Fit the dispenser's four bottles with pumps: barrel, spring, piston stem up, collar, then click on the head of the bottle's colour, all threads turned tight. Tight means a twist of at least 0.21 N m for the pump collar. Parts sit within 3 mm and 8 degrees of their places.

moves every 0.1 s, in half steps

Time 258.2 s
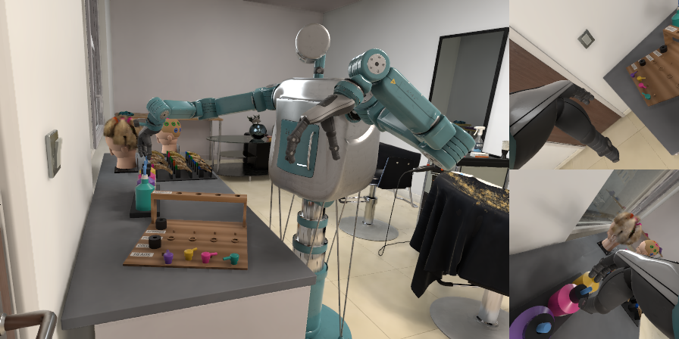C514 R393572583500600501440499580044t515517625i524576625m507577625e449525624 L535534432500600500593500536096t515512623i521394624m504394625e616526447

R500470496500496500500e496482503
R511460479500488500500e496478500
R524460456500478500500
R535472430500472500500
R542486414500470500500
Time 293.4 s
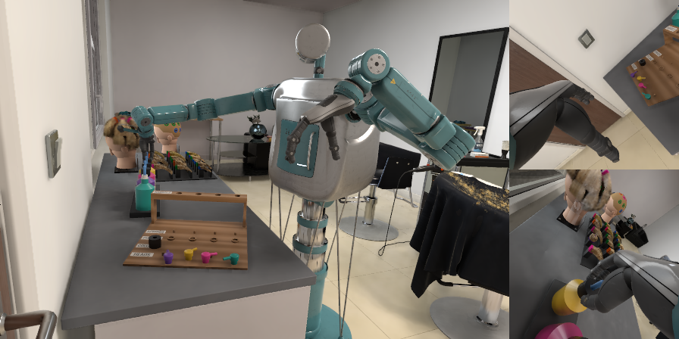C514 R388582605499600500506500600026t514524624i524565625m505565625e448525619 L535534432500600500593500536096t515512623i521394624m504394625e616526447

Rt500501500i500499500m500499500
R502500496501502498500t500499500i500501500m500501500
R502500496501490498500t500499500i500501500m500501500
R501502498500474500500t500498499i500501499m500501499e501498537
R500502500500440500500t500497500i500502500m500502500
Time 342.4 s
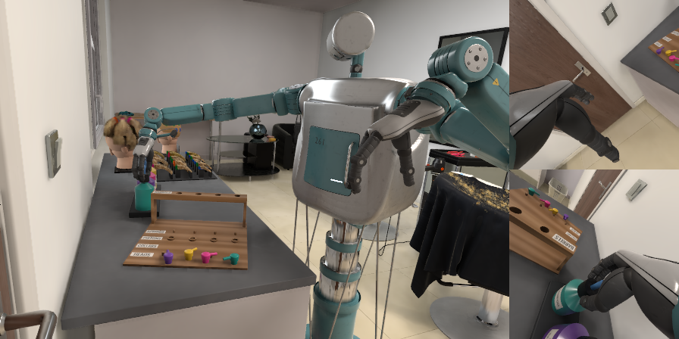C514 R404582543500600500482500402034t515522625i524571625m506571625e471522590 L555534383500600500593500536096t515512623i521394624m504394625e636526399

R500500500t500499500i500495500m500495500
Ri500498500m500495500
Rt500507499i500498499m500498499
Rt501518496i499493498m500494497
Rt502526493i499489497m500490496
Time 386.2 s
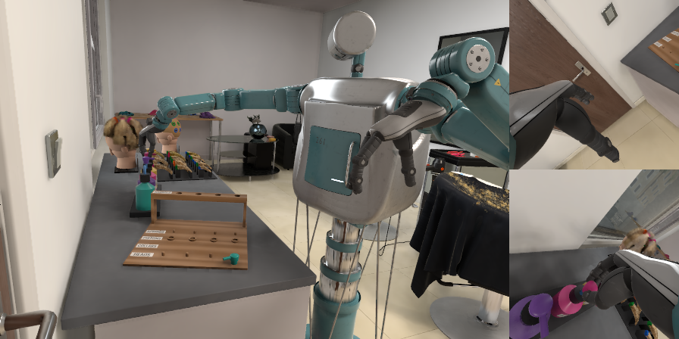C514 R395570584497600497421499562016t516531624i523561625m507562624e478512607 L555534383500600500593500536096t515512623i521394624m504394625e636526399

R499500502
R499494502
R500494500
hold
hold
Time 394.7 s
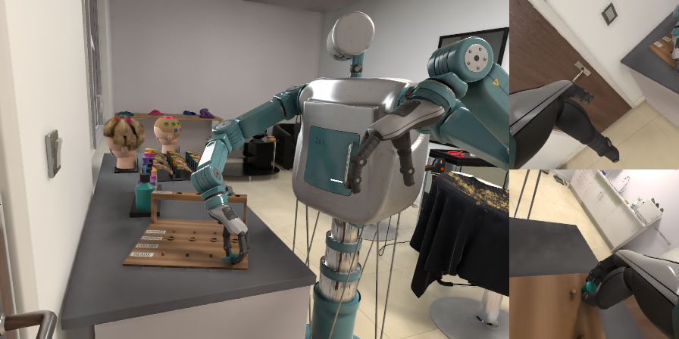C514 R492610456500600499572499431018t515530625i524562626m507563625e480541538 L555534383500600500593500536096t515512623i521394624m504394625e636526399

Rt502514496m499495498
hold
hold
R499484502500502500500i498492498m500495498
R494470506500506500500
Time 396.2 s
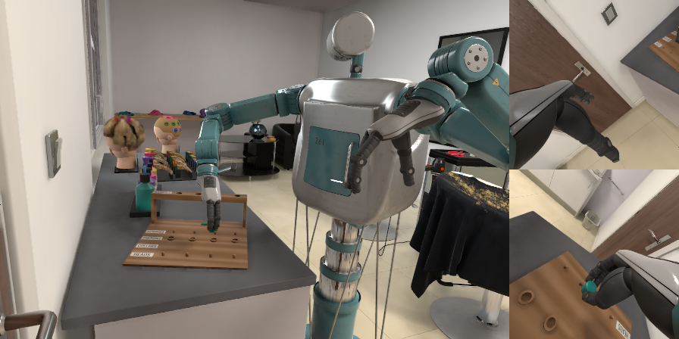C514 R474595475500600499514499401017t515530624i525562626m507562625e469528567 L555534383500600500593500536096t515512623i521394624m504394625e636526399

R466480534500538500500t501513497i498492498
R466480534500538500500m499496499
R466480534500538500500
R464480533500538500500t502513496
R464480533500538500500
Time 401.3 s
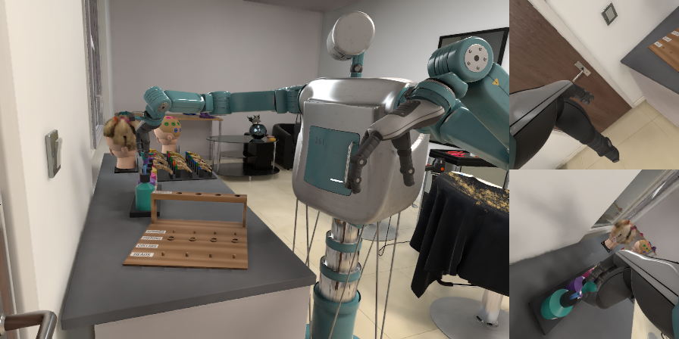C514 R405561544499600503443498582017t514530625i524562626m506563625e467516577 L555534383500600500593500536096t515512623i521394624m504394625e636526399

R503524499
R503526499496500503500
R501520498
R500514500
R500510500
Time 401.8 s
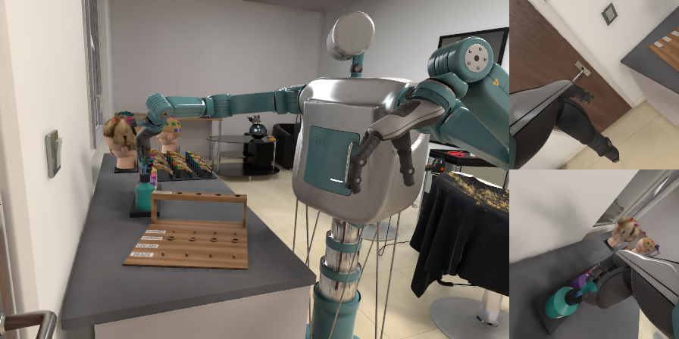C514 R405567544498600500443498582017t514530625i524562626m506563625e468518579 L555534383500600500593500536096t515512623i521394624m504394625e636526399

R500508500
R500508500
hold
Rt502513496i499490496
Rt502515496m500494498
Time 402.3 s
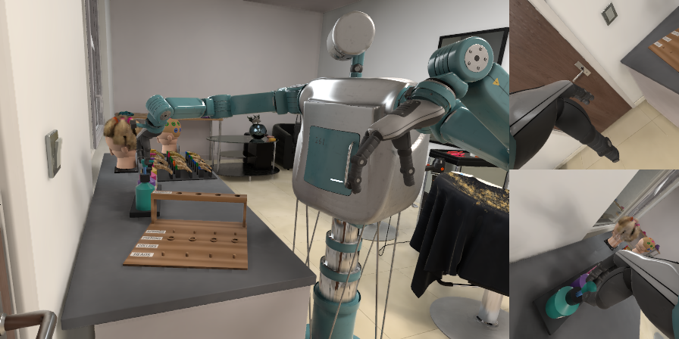C514 R405568544498600500443498582017t514530625i524561626m506562625e468519579 L555534383500600500593500536096t515512623i521394624m504394625e636526399

Rt502517495i498489496m500494497
R500504500t503522493i497487496m500492497
R500510500t505532487i496482493m500487494
R500516500t505535485i496480492m500486494
R500520500t505535484i497479491m499485493
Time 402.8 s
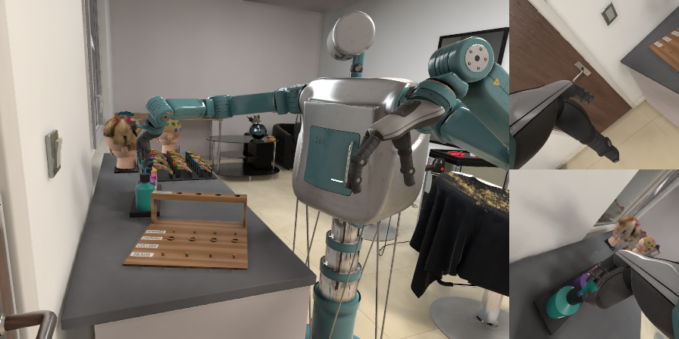C514 R405569544497600500443498582016t514531624i523561626m507562624e468519579 L555534383500600500593500536096t515512623i521394624m504394625e636526399

R500524500
R500528500
R499530502
R501526503
Rt505535484i495482493
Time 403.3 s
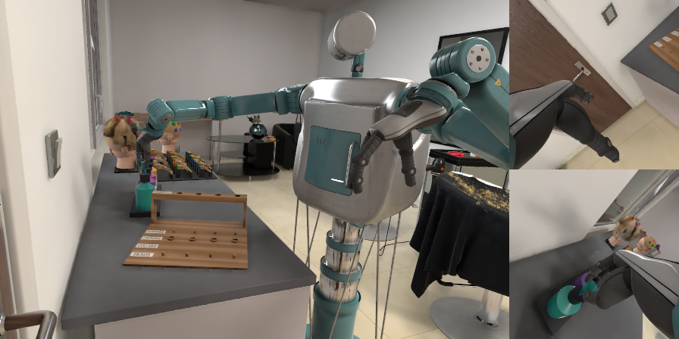C514 R405570544497600500443498582014t514532624i526560625m506561624e468520578 L555534383500600500593500536096t515512623i521394624m504394625e636526399

hold
hold
R499516502
R500508500
R500500500
R500494500e497486501
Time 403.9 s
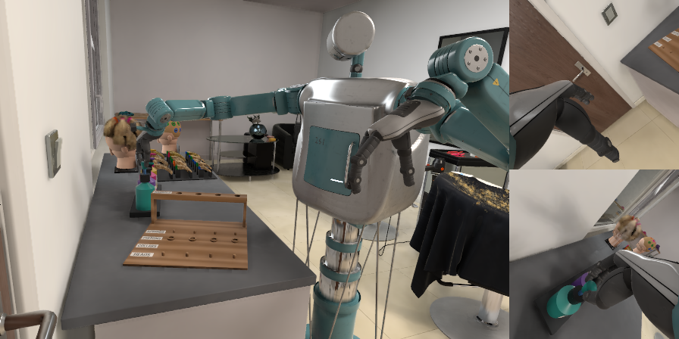C514 R405570544498600500443498582015t514531624i526560626m506562624e468520578 L555534383500600500593500536096t515512623i521394624m504394625e636526399

R500494500e496490498
Rt504529488i495485494m500488494
R500498500t504527490i495486495m500488495
Rt503525490i496486495m500489495
hold
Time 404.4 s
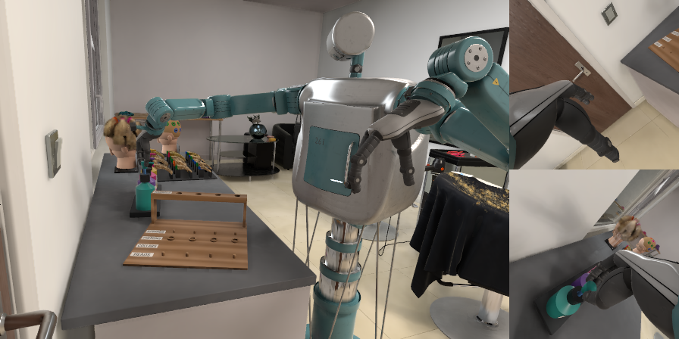C514 R405569544498600500443498582016t514531624i524562626m507562625e468519579 L555533383500600500593500536096t515512623i521394624m504394625e636526399

R500504500
R500508500t503521493i498488496m499491496
Rt501507498i499496499m500497499
R500502500t500499500i500501500m500501500
R500496500t500499500i500502500
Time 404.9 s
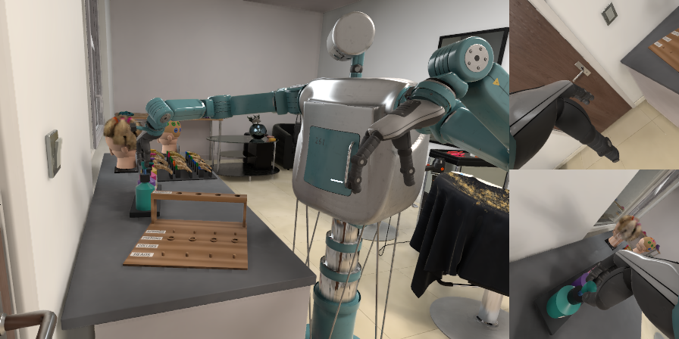C514 R405570544498600500443498582018t514529624i524562626m507563625e468519578 L555533383500600500593500536096t515512623i521394624m504394625e636526399

R500488500t500499500i500502500m500502500
R500476500t500498500i499502500m500502500
R500466500t500495500i499506500m500506500
R500466500t501493500i500507500m500508500
R503468499t501495500i500506499m500505500
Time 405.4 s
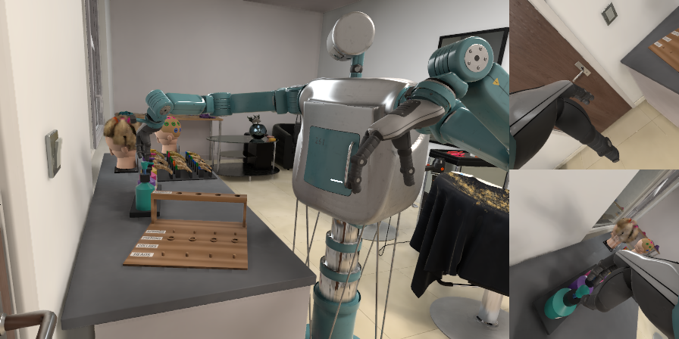C514 R405563544498600500443498582033t515523624i524570626m507571625e468517579 L555533383500600500593500536096t515512623i521394624m504394625e636526399

R513458498t501498500
R526446498t500499500m500501500
R543446496t500494500i500507500m500506500
R553458494t500490500i500510500m500510500e502476522
R544474494e502474517
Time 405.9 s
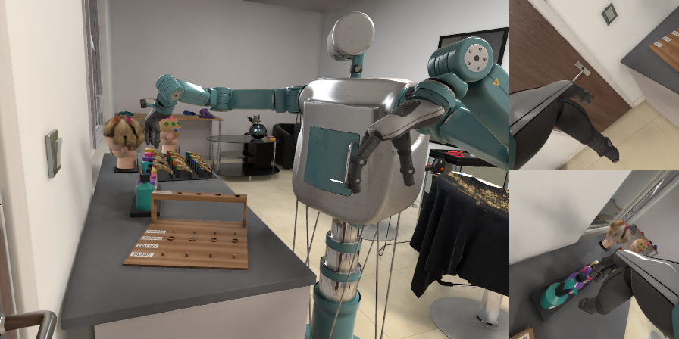C514 R413551542497600500443498582045t515517624i524577625m507577625e468512583 L555534383500600500593500536096t515512623i521394624m504394625e636526399

R529486497e502480513
R514494499
hold
hold
hold
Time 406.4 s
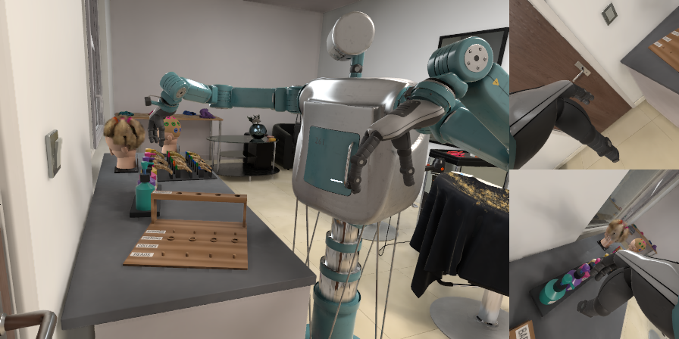C514 R417549542498600500443498582055t515512624i524581625m507581625e468509584 L555534383500600500593500536096t515512623i521394624m504394625e636526399

hold
hold
hold
hold
hold
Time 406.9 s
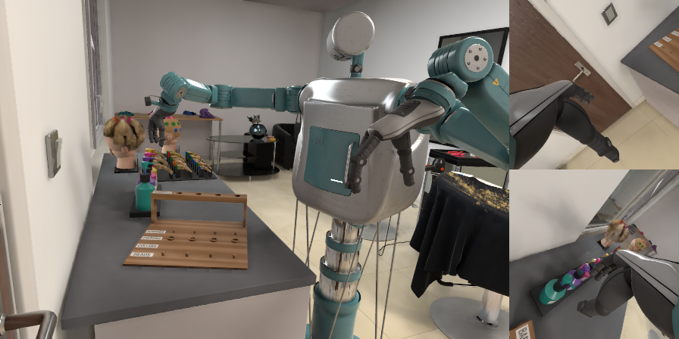C514 R417549542498600500443498582055t515512624i524581625m507581625e468509584 L555534383500600500593500536096t515512623i521394624m504394625e636526399

done
